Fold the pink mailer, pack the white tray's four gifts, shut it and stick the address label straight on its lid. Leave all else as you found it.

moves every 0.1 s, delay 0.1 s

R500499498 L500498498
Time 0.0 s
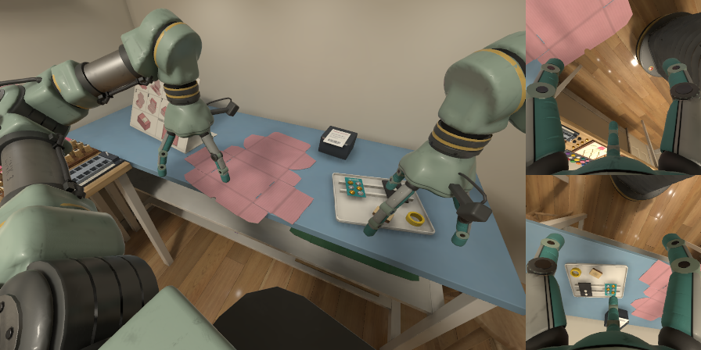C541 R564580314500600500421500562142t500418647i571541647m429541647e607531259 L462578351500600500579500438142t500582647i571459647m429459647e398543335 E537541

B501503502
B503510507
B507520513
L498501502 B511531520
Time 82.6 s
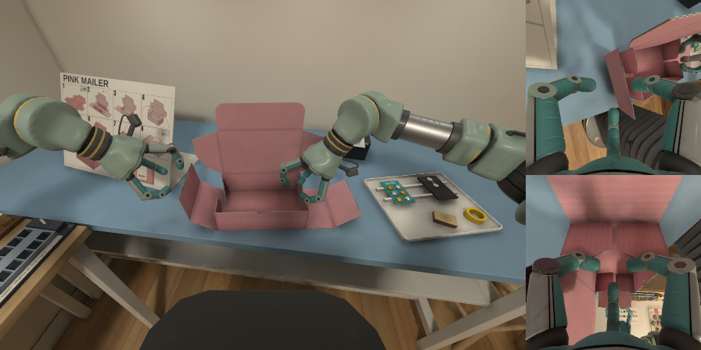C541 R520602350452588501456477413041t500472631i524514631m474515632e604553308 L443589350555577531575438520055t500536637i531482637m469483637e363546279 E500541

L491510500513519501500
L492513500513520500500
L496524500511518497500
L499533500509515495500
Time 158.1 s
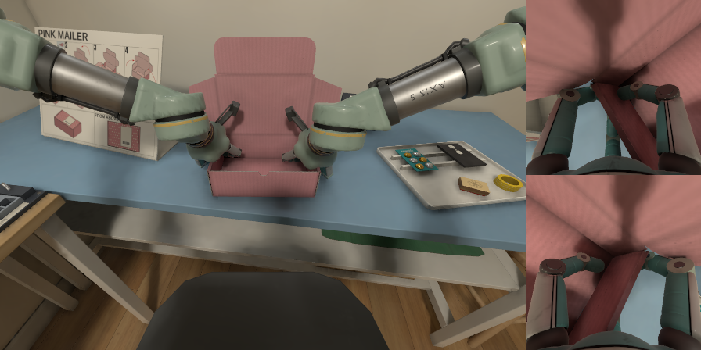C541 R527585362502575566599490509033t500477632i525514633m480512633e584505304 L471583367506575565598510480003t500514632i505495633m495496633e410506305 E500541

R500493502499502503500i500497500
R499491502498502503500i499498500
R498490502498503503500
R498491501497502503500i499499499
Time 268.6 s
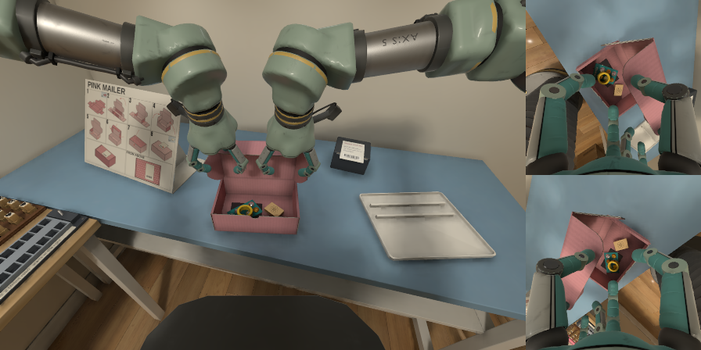C542 R512575346503594533493533406061t500461647i534519646m466519647e577511309 L476575349502594533507467594060t500537647i533481647m467481647e412502302 E500541

Lt500501500
hold
L500498499500500500500
hold
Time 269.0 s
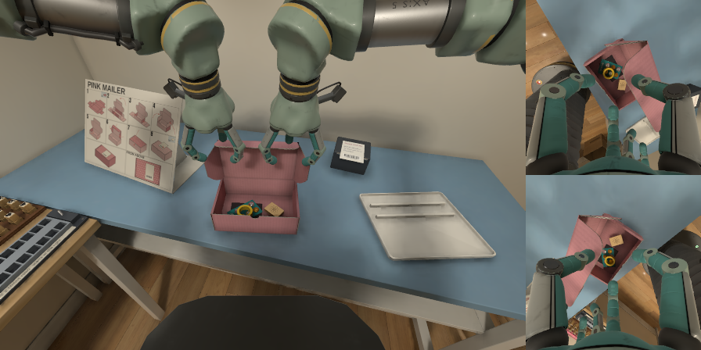C542 R513569346502597525493525403061t500461647i534519646m466519647e578508307 L475569349502597524508476597061t500538647i533481647m467481647e413500301 E500541

hold
R505497505497498506500 L497497505497502495500
R510495511494495512500 L493496511493505489500
R515494517492493516500 L489495518491507484500
R516495518492491518500 L487495520490508483500
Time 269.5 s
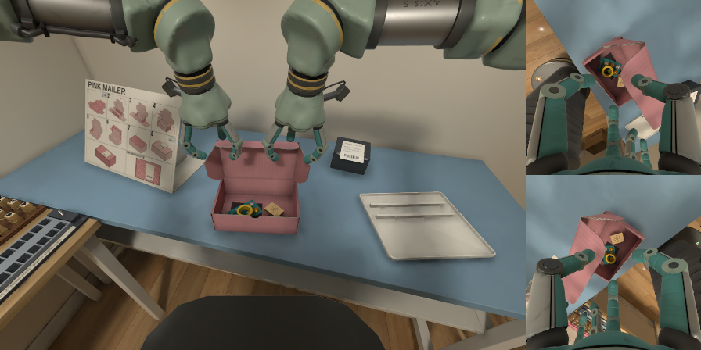C542 R514568348493598521494521402061t500461647i534519646m466519647e581510307 L474569351509598520509480598061t500538647i533481647m467481647e411502302 E500541

R516494518492491518500 L487494519490508483500
R516494517492491518500 L487493518490508483500
R515494517492492518500 L488494517490508483500
R515495517492492518500 L488495518490508483500
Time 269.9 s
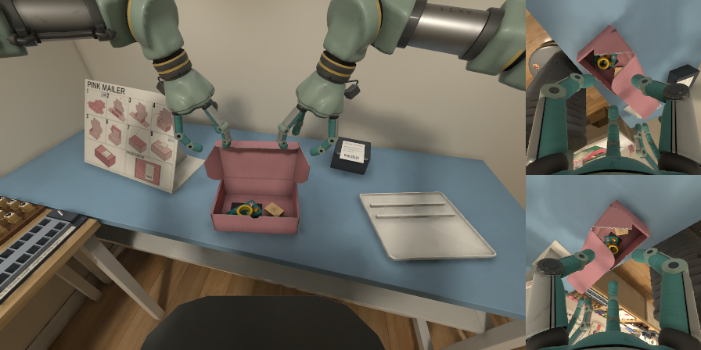C542 R519567354472595510501511401061t500461647i534519646m466519647e591519307 L470567357529595506515489598061t500538647i533481647m467481647e403511304 E500541

R514499519492492518500 L488499520490508483500
R514504520493492517500 L489504522491507485500
R510512519495494512500 L493512520493505489500
R506517516 L497517516
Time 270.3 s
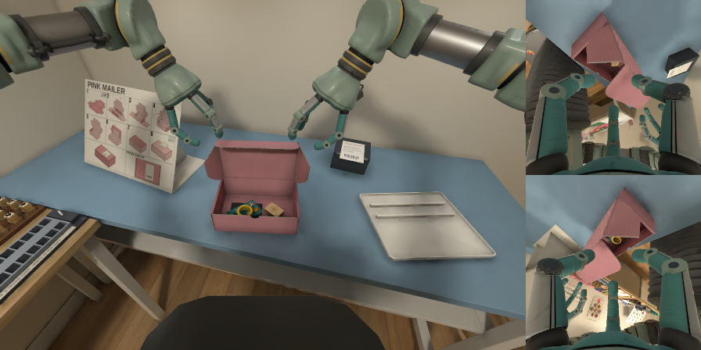C542 R523567360453588498509503400061t500461647i534519646m466519647e596527308 L467567364546588492522497597061t500538647i533481647m467481647e402520308 E500541

R502514509499499502500 L500514509
R500508503
L500501499501500500500
L500499498
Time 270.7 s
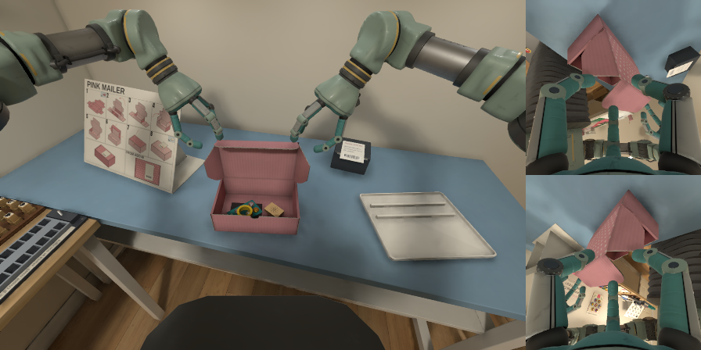C542 R524571364450586496511501401061t500461647i534519646m466519647e595532309 L467571368549586489524499597061t500538647i533481647m467481647e405525311 E500541

R500499499
hold
R499503499 L500501499
R497511499499500500500 L501505499499500500500
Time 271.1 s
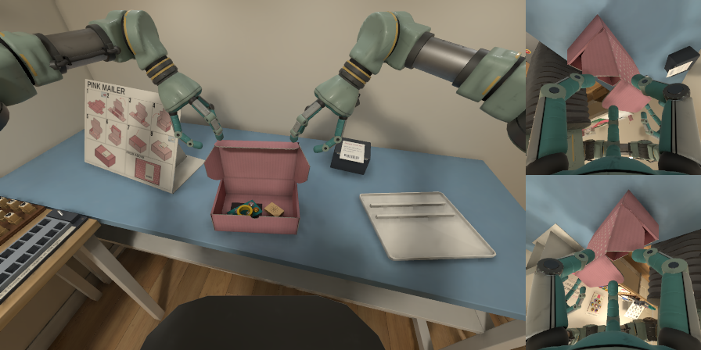C542 R524571364450586496511501401061t500461647i534519646m466519647e595532310 L467572368549586489524498597061t500538647i533481647m467481647e405525311 E500541

R495519498497500499500 L502509498
R494523497495500498500 L503512499498500500500
R489522494494499496500 L504514498498500501500
R483520490493499495500 L506518496496500503500
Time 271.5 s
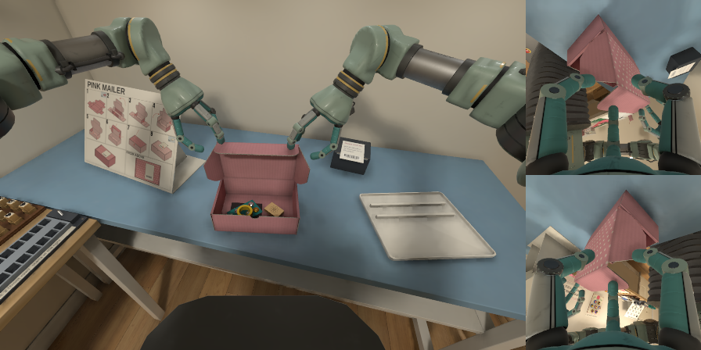C542 R523577364451587492511498401061t500461647i534519646m466519647e594535311 L467575368549586488524500597061t500538647i533481647m467481647e405526312 E500541

R480516488493499496500m501501500 L510519493495501505500
R480513490493500498500 L515519489494501505500
R483510492495500499500m501500500 L518516487494501505500
R486508494 L518513488493500503500
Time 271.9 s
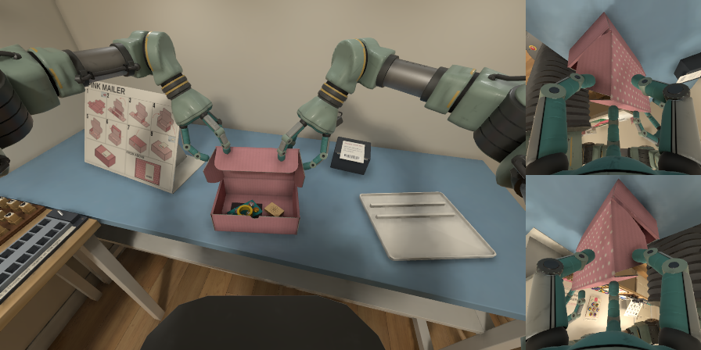C542 R517583360454588485512489401062t500461647i534520646m467521647e589537314 L471581366545588482525507597061t500538647i533481647m467481647e408528314 E500541

R489508491502500499500i499499501 L516510490
R493509486511500499500m500498500 L513507493496500500500
R496510481518500499500 L510507490502500500500
R499510478522500499500m500498500 L506509484511500500500e481498491
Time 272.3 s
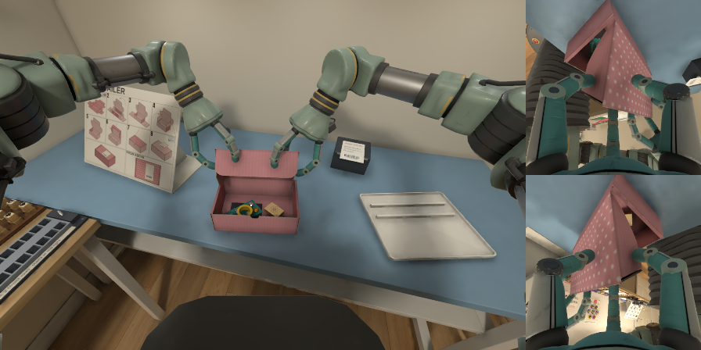C542 R513587357455589489512493401062t500461647i534519647m467520647e588538315 L476585363543587477525513596061t500538647i533481647m467480647e412530316 E500541

R499511478522500500500 L502511479518500499500
R499512478521500500500 L499511477522500499500
R498510483517500500500i499500499m501500500e517501490 L498511479522500498500m500502500
R499506489t500501500m500501500e508499495 L499512480521500498500
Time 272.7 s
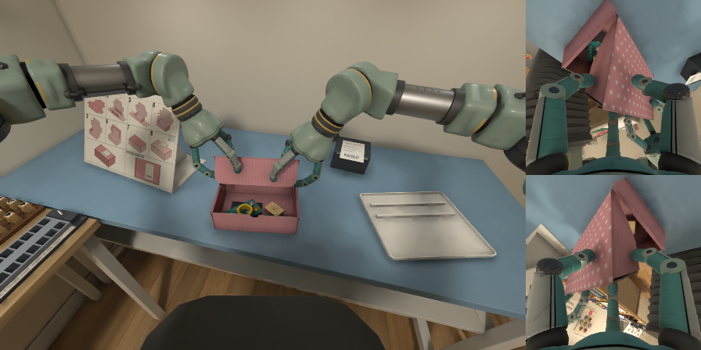C542 R513590352456589511512518402061t500461647i534519647m466518647e598539310 L476588357544590494525494597062t500538647i534481647m466480647e402528312 E500541

L500510484517500498500i499499500
R500499498501500500500 L500506489
Ri499500500 Lm502501499
L501500498501500500500
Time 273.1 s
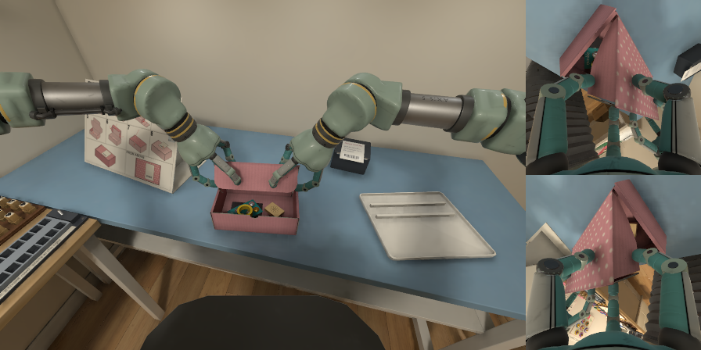C542 R513592350456588517512524404062t500461647i534519647m466520647e601539308 L476592353546588510525476594062t500539647i533480647m466481647e393529306 E500541

hold
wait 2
R500505492507502499500i498499500 L499505493507501500500
R500511484514503499500 L498511488514503500500m502500500
R501516479520503498500 L496517483520503499500t500498500i500501500
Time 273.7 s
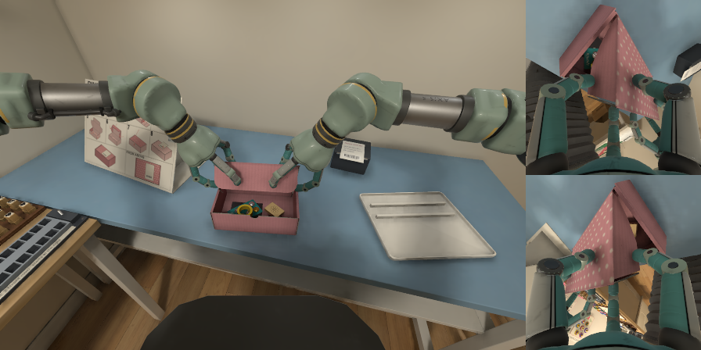C542 R513592350457588518512525404062t500461647i533520647m466520647e601539308 L476592353545588512525475594062t500539647i533480647m466481646e392529305 E500541

R501518479522501498500 L496518483523502499500
R502519483522500498500 L496519484523500498500
R502518486521500498500 L496518486521500499500
R501513489515502494500i500500499 L497514489515498504500
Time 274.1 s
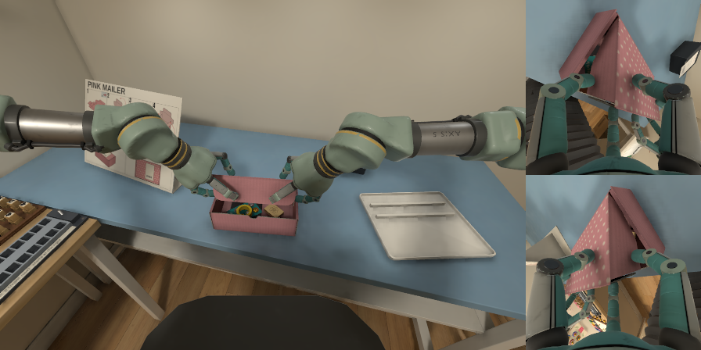C542 R513598344460583540511547412061t500461647i533519647m466520647e605541306 L475598349547582532527452584062t500539647i534481647m466480646e386531301 E500541

R501508491508505489500 L498508492509495510500t500498499m502501500e511493508
R500503493503508485500i501500500 L498503494505493515500
R501503494501509483500 L498502494504491517500t500497499
R501503494500509482500 L499503494504491517500m502502501
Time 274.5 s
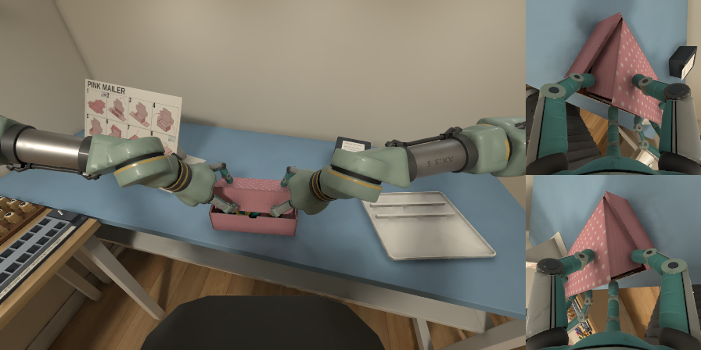C542 R514602342470580552512557419061t500461647i533519646m466520647e600540309 L474602346539580545528443578062t500539647i534481647m467480646e387531302 E500541

R500503494501509482500 L500504494504490517500
R499504495501510482500e447474515 L501504495504490517500m502502500
R499503495500510482500 L501504495502490518500
R499503495494509485500 L501503494496491516500
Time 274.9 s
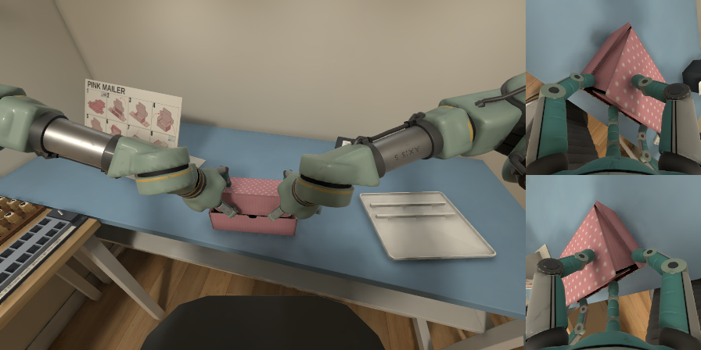C542 R514604340492584554515555418062t500461647i534519646m466520647e585531315 L473604344518584552530445578061t500538646i534481647m467481647e399524308 E500541

R499502494488507488500 L501502494490493514500t500499500
R499501495488505493500 L501501495490495509500
R499499496 Lm501502499
Lm500501499
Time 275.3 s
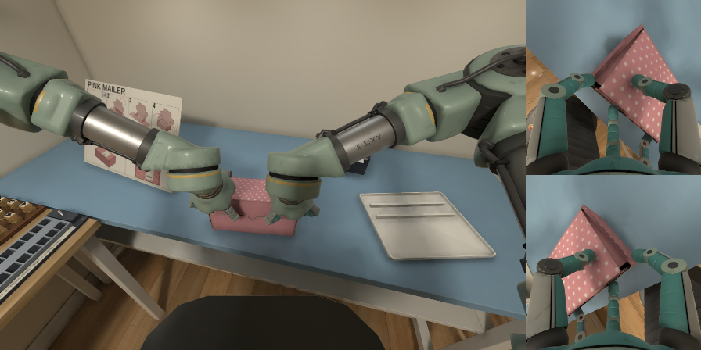C542 R515605338510588546515544412061t500461647i534519646m466520647e573527317 L472605343499589547531456584060t500538646i534481647m468481647e412518312 E500541

Lm499499500
hold
Lm499499500
R500500499496500500500 L500499498496500500500
R500501497489500501500 L500500497488500501500
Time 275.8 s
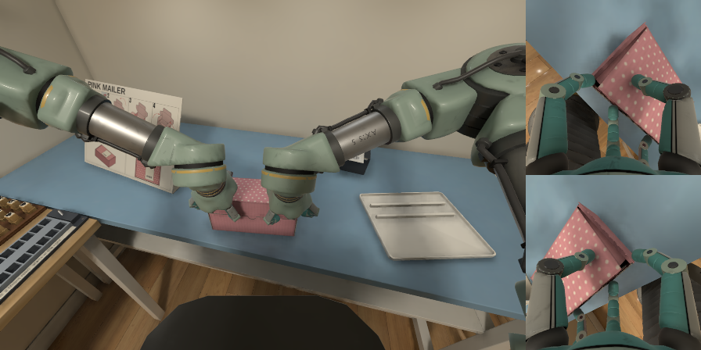C542 R514605338511589544515542410061t500461647i534519646m466520647e573527317 L472605342497589545531458585060t500538646i534481647m467481647e413518312 E500541

R500502496482500502500 L500502496482500502500t500499500e501501501
R500503496478500502500 L500503496478500502500e503502502
R500503497477500502500 L500503496477500502500
R500503498477500502500 L500503498477500502500
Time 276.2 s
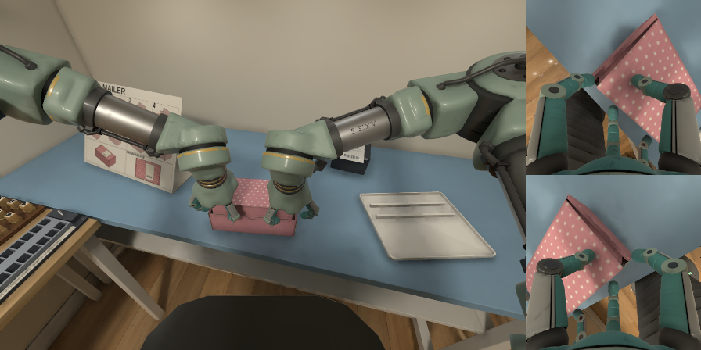C542 R514606337510595528514527405062t500461647i534519646m466520647e576529317 L472606341495595530532473591061t500538646i534481647m467481646e413518312 E500541

R500503498477500503500 L500503498477500501500
R500503499479500503500 L500504499479500501500
R500503500482500502500 L501503500482500501500
R500502500486500501500 L501502500486500501500
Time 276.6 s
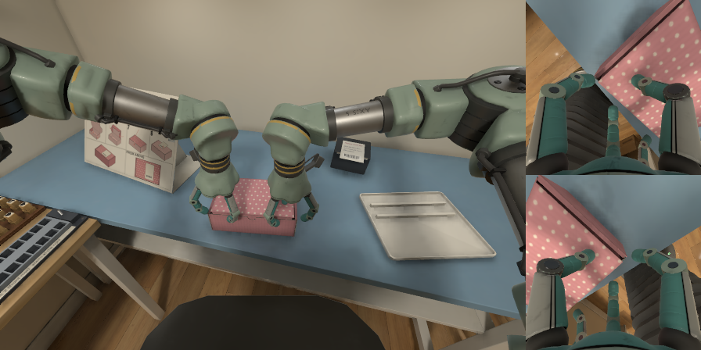C542 R514607336507600502514501401061t500461647i534519646m466520647e577533318 L472608340493600504532499595060t500538646i534481647m467481646e416521314 E500541

R500501500490500501500 L501501500490500501500
L500500499t500500501
Lt500501501
hold
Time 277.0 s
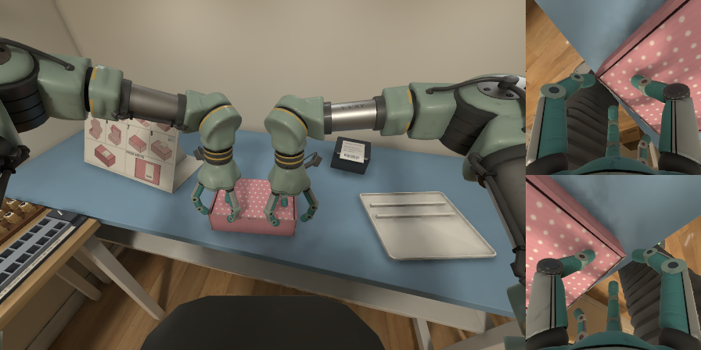C542 R514608336505599489514488402061t500462647i534519646m466520647e576535319 L472608340493599490532512594060t500538646i534481647m467481646e418523316 E500541

hold
R503489500t500508500i493496500m507496500 L498491500t500491500i492504500m507504500
R507478503501500499500t500503499i496498499m504497499 L496480504499500500500t500487500i489506500m510506500
R517468511507503499500t500513496i484491495m516491495 L491469513499495498500t500487499i489506500m510506500
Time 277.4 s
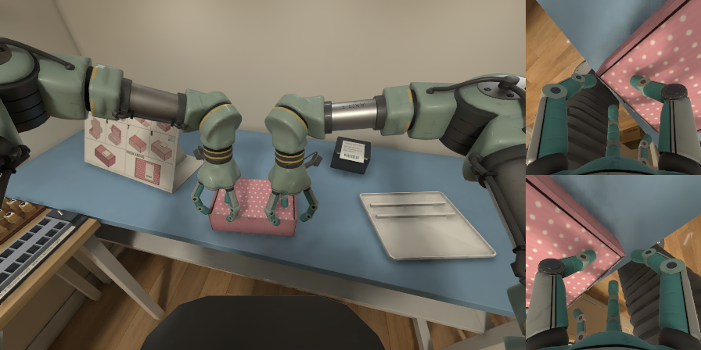C542 R514607336505599488514488402054t500466647i531517647m469518647e576535319 L472607340492599490532512594052t500533647i530483647m470483646e418523316 E500541

R527467518514506498500t500523491i472484487m528484487 L486466521499490495500t500494500i495503500m504502500
R537475524521509498500t500502501i499499501m502499501 L482472529499482491500t500497500i496502500m504502500
R542486528525511498500t500495503i504503504m496502504 L480480534499478489500t500497499i496502499m503502499
R544494530528512498500t500491505i512507507m488507507 L478487537499475487500t500492497i490506496m510506496
